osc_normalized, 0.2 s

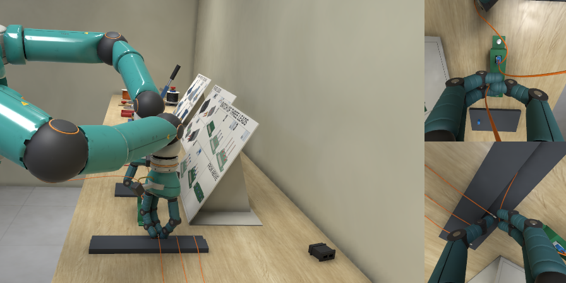R 510 -144 20, 1 0 -100, -65 76 0, 5, tips 0 -11 146, 12 11 147, -12 12 146. L 480 -5 48, 1 0 -100, -100 2 -1, 0, tips 0 1 124, 12 2 128, -12 1 128. Base. Camera 421 -1020 435, 21 95 -22, 98 -19 9

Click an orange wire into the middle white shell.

[0.000, 0.000, 0.000, 0.000, 0.000, 0.000, 1.00, 0.000, 0.018, 0.000, 0.000, -0.021, 0.001, 0.000, -0.011, 0.001, 0.000, -0.010, 0.089, -0.053, -0.033, -0.055, 0.87, 0.000, 0.132, 0.039, 0.000, -0.100, 0.019, 0.000, -0.131, 0.026, 0.000, 0.000, 0.000]
